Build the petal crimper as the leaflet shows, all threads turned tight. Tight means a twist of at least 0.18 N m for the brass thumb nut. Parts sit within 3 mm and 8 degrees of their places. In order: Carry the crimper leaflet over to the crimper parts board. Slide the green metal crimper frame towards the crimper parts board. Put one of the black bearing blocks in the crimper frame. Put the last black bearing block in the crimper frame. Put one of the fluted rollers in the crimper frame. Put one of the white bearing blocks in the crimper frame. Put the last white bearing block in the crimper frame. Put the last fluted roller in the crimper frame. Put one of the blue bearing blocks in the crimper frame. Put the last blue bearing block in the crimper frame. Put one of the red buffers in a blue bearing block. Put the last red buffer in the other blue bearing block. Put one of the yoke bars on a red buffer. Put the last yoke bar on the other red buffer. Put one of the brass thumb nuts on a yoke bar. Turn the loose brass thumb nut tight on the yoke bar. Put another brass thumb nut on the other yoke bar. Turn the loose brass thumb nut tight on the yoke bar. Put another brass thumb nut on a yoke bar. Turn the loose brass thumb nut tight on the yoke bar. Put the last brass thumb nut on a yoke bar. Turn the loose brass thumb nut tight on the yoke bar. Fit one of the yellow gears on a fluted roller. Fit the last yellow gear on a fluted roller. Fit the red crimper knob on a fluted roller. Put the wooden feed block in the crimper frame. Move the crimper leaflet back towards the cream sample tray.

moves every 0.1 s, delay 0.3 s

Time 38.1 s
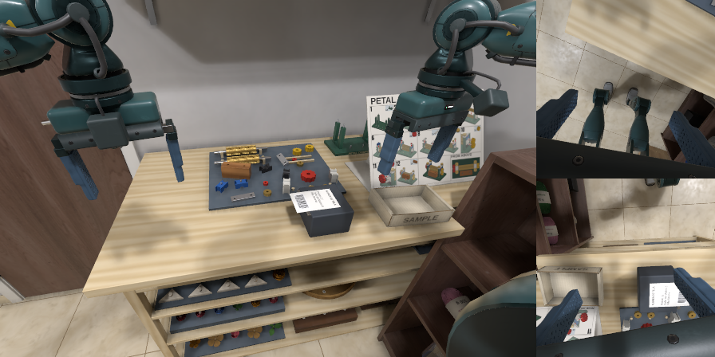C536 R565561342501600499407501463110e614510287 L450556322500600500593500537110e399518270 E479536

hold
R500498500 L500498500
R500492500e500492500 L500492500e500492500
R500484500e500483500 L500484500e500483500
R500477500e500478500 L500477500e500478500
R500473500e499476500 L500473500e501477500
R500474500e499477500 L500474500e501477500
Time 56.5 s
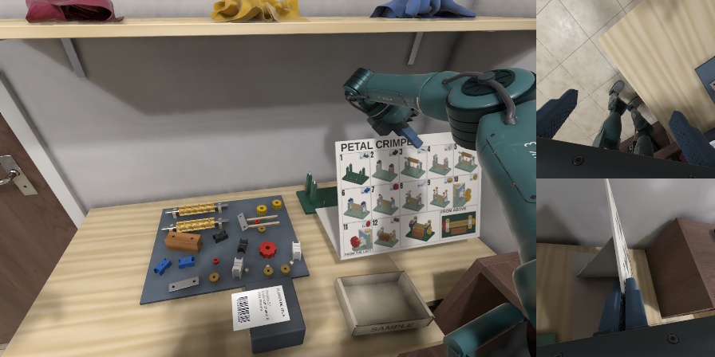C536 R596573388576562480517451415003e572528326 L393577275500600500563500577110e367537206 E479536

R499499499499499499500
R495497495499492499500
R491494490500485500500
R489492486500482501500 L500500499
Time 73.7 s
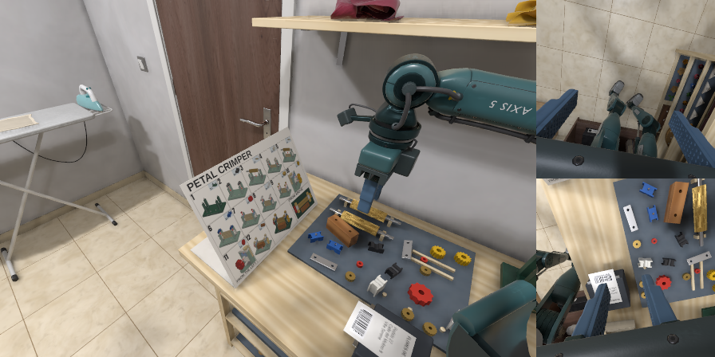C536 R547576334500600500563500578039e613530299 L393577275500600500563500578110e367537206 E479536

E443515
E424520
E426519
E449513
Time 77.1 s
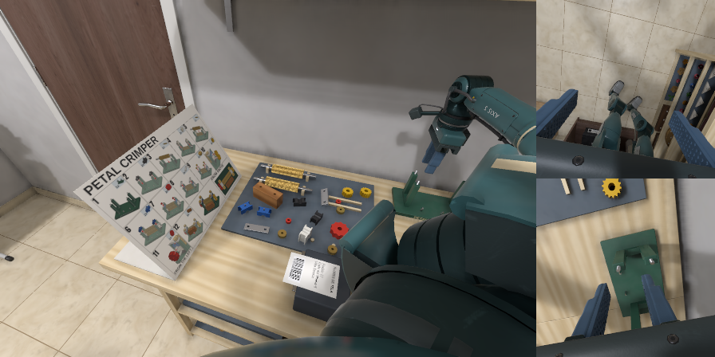C541 R614607385500600499530501595039e605550311 L383575234500600500531500595110e384535161 E458541

hold
hold
hold
hold
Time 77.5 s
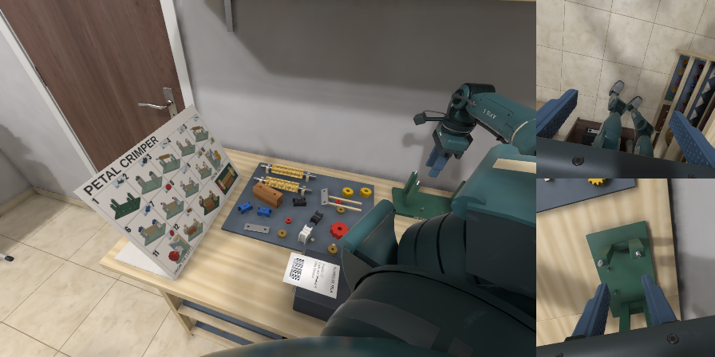C541 R618612386500600500530500595039e603549313 L383575234500600500531500595110e384535161 E458541

R498510499
R497521498
R498528499
R499530500501500501500
R499531501
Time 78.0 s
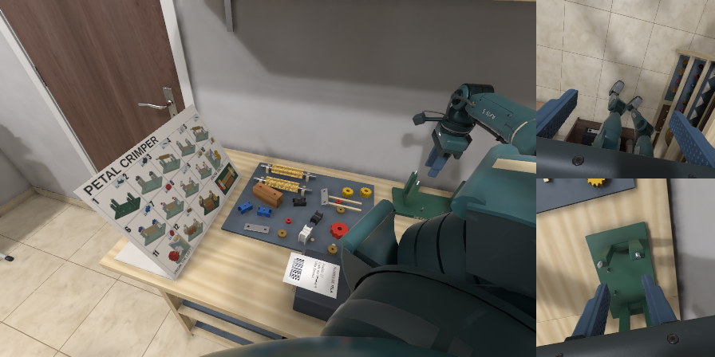C541 R618613386500600500530500595039e603549313 L383575234500600500531500595110e384535161 E458541

R500530501e490491516
R500523502e487484520
R500518502e485486520
R498516502e485493517
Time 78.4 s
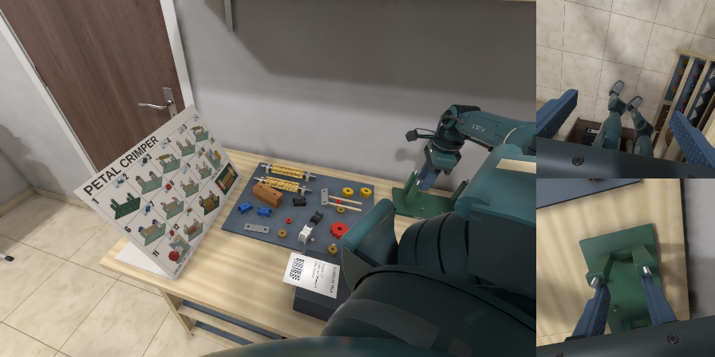C541 R617626386499600500530500595039e601549316 L383575234500600500531500595110e384535161 E458541

R495511502501500500500e491497510
R491504503e497499503
R489499503500500500500e500499500
R484498505e501500499
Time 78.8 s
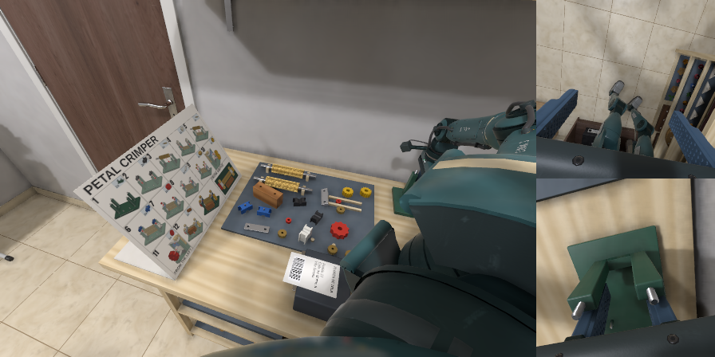C541 R617634386500600500530500595039e595544324 L383575234500600500531500595110e384535161 E458541

R479496507
R473495509
R467495511
R461495514
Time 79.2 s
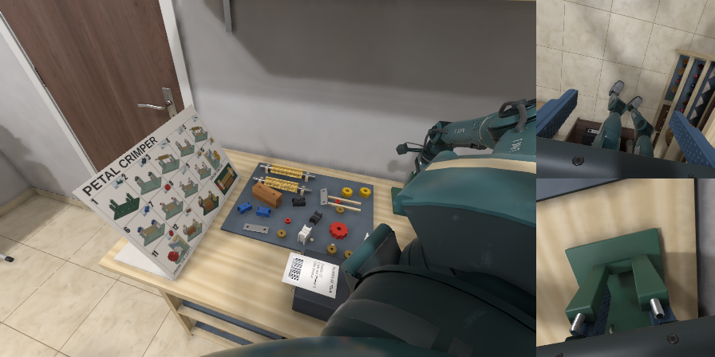C541 R615636386501600500530500596038e594544324 L383575234500600500531500595110e383535161 E458541

R460495516
R463496515
R475496511
R488495507
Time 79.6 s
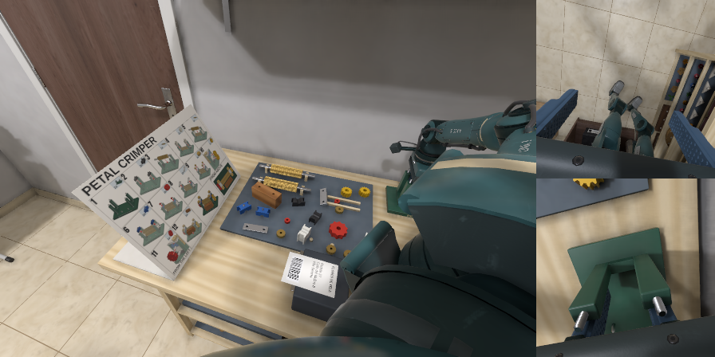C541 R611636387501600500530500595039e595544324 L383574234499600500531500595110e383535161 E458541

R495496505
R500497503
R501497502
hold
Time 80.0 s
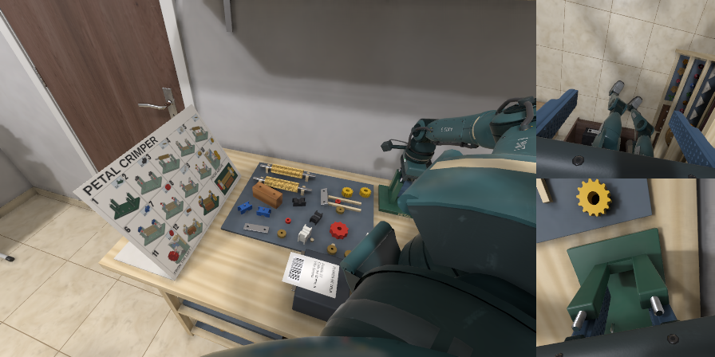C541 R605635389500600500530500595039e594543325 L383575234500600500531500595110e383535161 E458541

hold
hold
hold
hold
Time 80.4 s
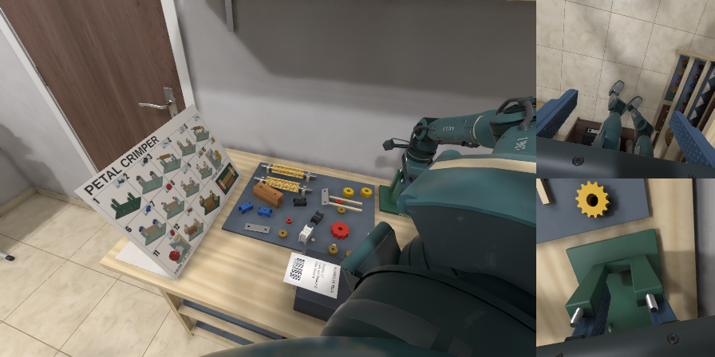C541 R606635389500600500530500595039e595543324 L383575234500600500531500595110e384535161 E458541

R500488500
R500475499
R500467499e514499486
R501464499499500500540
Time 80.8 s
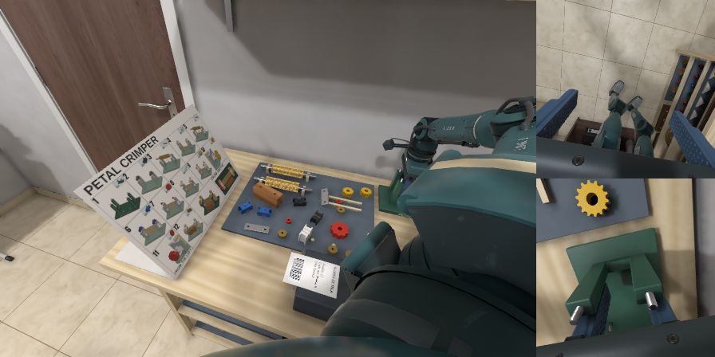C541 R606635389500600500530500595039e595543324 L383575234500600500531500595110e384535161 E458541

R501466498499501500540
R502470497500505500540
R503481495500515500540
R504493493500525501540
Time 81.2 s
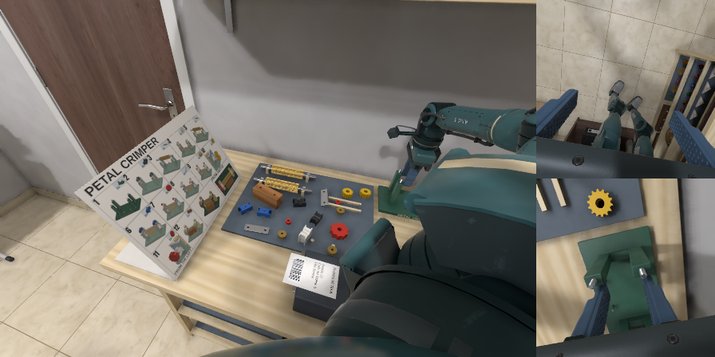C541 R606622390500600500530500596044e600544318 L383576234500600500531500595110e384535161 E458541

R504499492500530501539
R505501491500530501500
R506501492500530501500
R506500492500531501500
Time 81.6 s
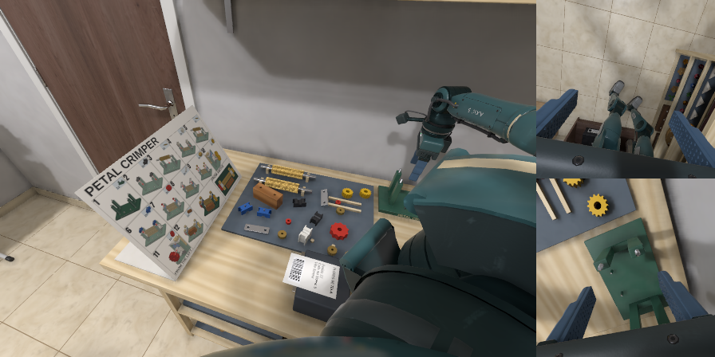C541 R607614388500600501544499590076e603545314 L383576234500600500531500595110e384535161 E458541

R506500493500531500500
R507501494500531500500e504503493
R508501496500530500500e503504493
R509500497501530500500e503503494
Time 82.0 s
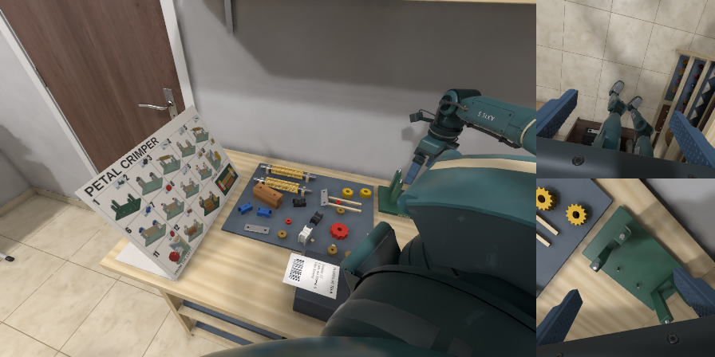C541 R610614384499600502582500557110e606544309 L383576234500600500531500595110e384535161 E458541

R510500497500530500500
R509500498500530501500
R509500499500527501500
R508500500501523500500
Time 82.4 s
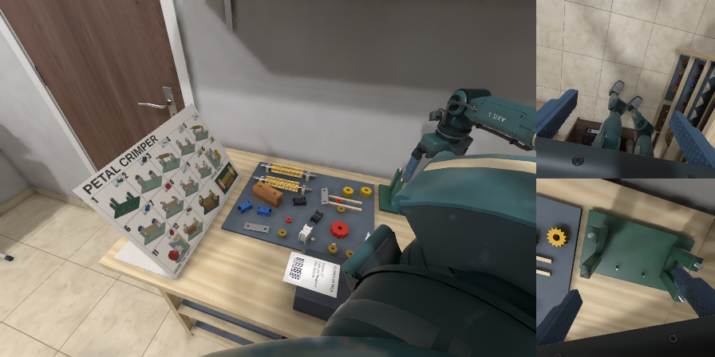C541 R613613382500600503599499514110e608544307 L383574234500600500531500595110e384534161 E458541

R504500500501514500500
hold
hold
hold
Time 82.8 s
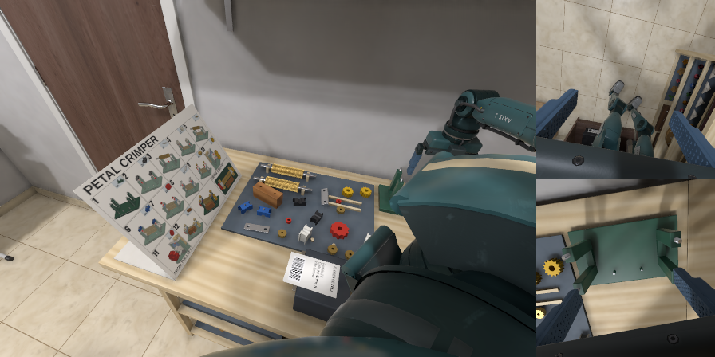C541 R617613381501600503597500474110e608544306 L383575234500600500531500595110e384534161 E458541

R501507505
R502515510499499499500
R501522509
R500526504
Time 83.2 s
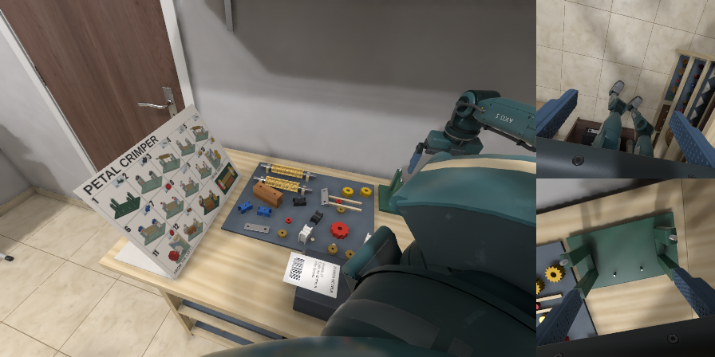C541 R617613381501600504595500470110e608544306 L383575234500600500531500595110e384534161 E458541

R500529500
R500530500
R499529501
R500526501
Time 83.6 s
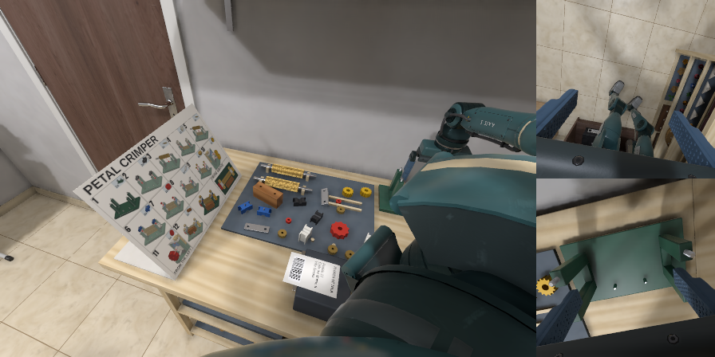C541 R618623384501600502596499471110e604544312 L383575234500600500531500595110e384534161 E458541

R500517497
R499508493
R497503488500500500500
R496501483
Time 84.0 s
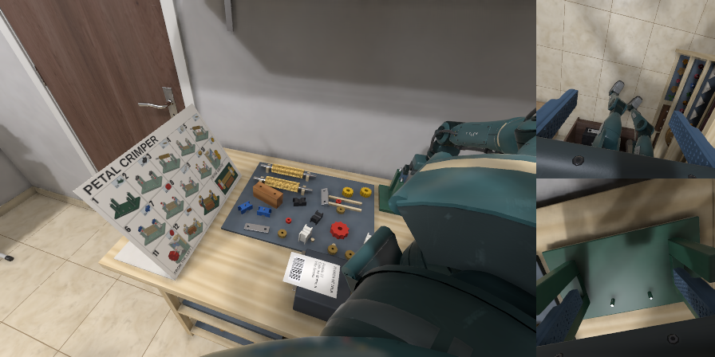C541 R618635384501600502596499471110e600544318 L383575234500600500531500595110e384534161 E458541

R495499479
R495498477
R495499472
R495498472
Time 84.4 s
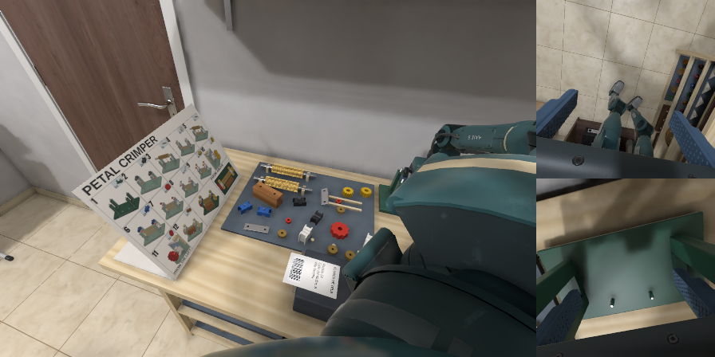C541 R616635381501600503596500471110e602544315 L383575234500600500531500595110e384534160 E458541

R494498472
R494501473
R499499487
R501499499
